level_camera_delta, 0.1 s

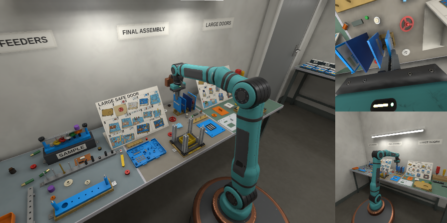R 80 625 1103, 1 100 1, -83 1 -56, 4. Base. Camera 771, 1 56 83, 100 -1 0

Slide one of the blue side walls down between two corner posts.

R500457497499500501496
